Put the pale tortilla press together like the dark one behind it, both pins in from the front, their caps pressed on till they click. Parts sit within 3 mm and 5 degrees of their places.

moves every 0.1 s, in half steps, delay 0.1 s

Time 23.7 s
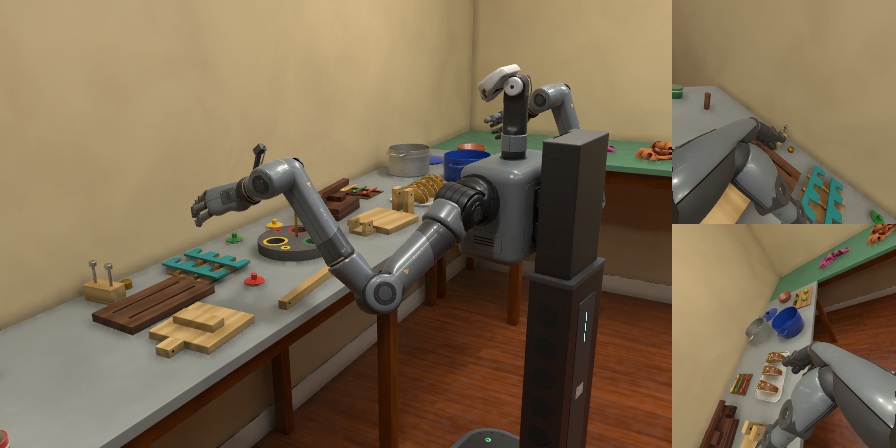C518 R626591786411540525540537584096t517487622i529606624m506607625r482607621e693643736 L427605620483553583597493524096t517513622i529394624m506393625r482393621e517649579

hold
R500496500 L500496500
R500486500e500486500 L500486500e500486500
R500474500e499474497 L500472500e500472500
R500462500e500462500 L500460500e500462500
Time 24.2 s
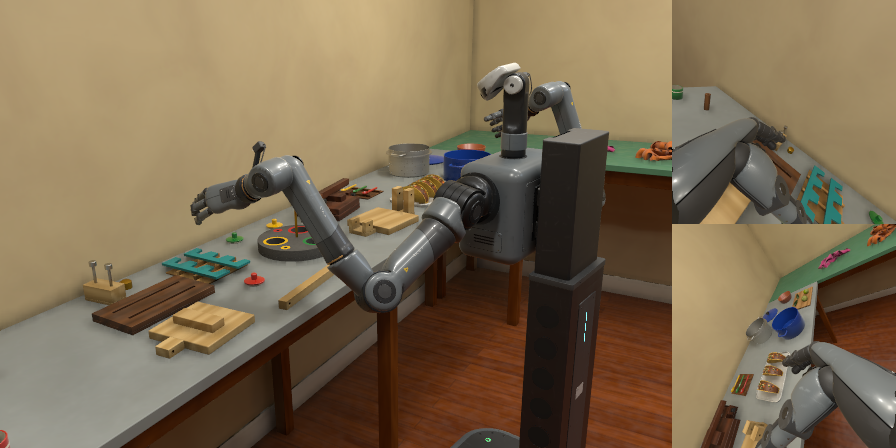C518 R626588786411539525540537584096t517487622i529606624m506607625r482607621e693642737 L427603620483553583597493524096t517513622i529394624m506393625r482393621e517647579

R500452500e501452506 L500452500e497456501
R500448500e501448506 L500448500e496452500
R500454500e501456503 L500456500e500456500
R500460500e500460500 L500460500e502460501
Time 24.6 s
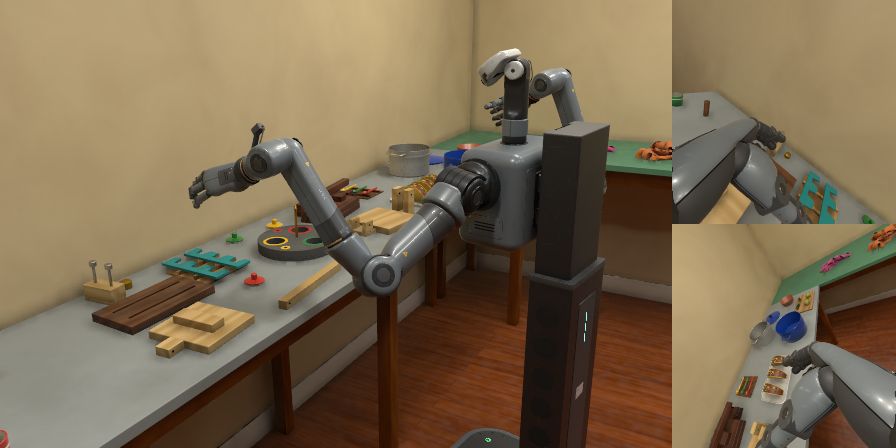C518 R626578786412540525540537584096t517487622i529606624m506607625r482607621e693632738 L427592620483553583597493524096t517513622i529394624m506393625r482393621e517638579

R500460500e501460498 L500460500e500460500
R500460500e500460500 L502460501e500460500
R500458500e500460500 L502460501e500460500
R500460500e498462499 L500460500e500460500
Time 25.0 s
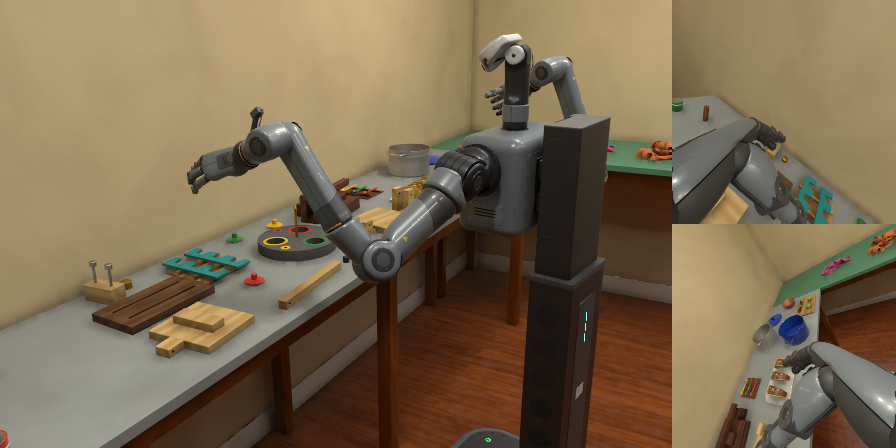C518 R626569786412540525540537584096t517487622i529606624m506607625r482607621e693623738 L427584620483553583597493524096t517513622i529394624m506393625r482393621e517629579

R500460500e501460498 L500458500e500458500
R501460498e501460498 L500460500e500460500
R501460498e500460500 L500460500e500460500
R500460500e498462499 L500462500e500460500
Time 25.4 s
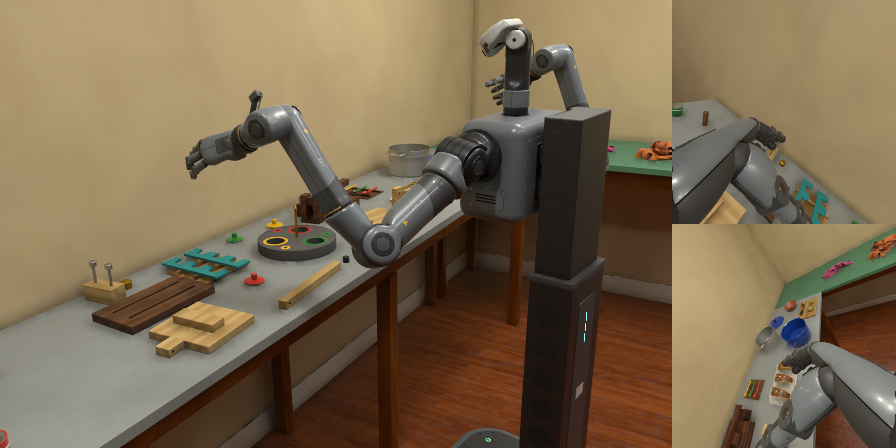C518 R626560786412540525540537584096t517487622i529606624m506607625r482607621e693614737 L427575620483553583597493524096t517513622i529394624m506393625r482393621e517620579

R500466500e499466494 L500464500e504462500
R500476500e498476492 L500476500e507472500
R500488500e499488494 L501488498
hold
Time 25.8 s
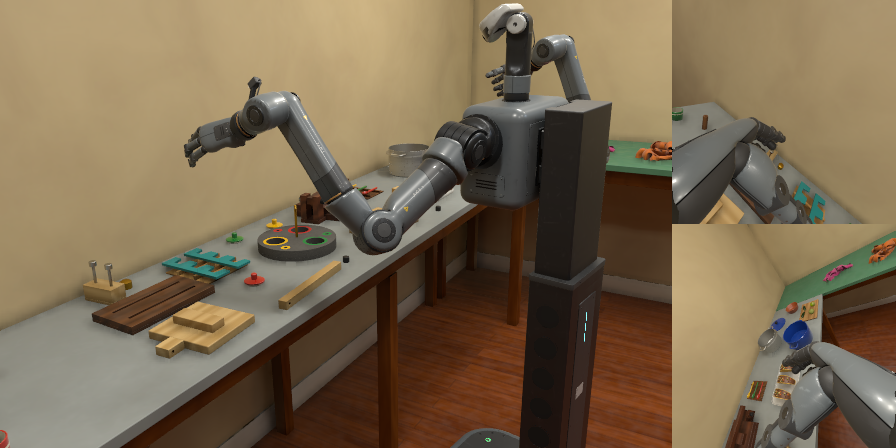C518 R626554786411540525540537584096t517487622i529606624m506607625r482607621e693607737 L427568620483553583597493524096t517513622i529394624m506393625r482393621e517612579

hold
hold
hold
L500498500
B498500505
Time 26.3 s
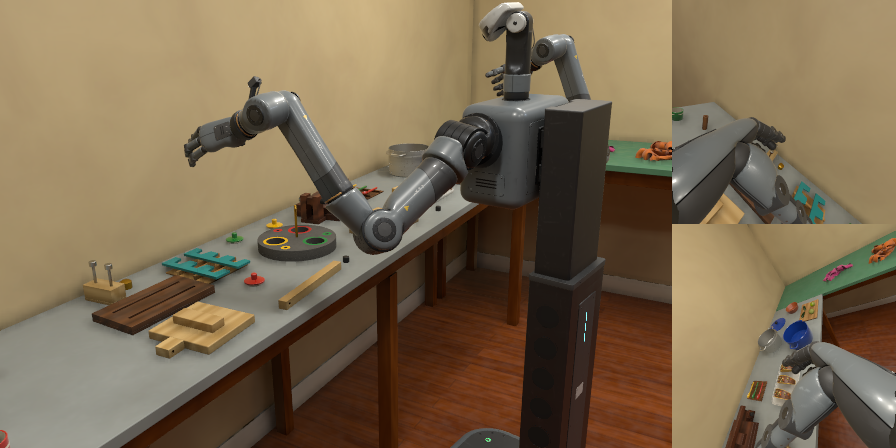C518 R626554786412540525540537584096t517487622i529606624m506607625r482607621e693607736 L427568620483553583597493524096t517513622i529394624m506393625r482393621e518612579

B493500515
B487500529
L503498492 B481499542
R503496492 L505498489 B476499553
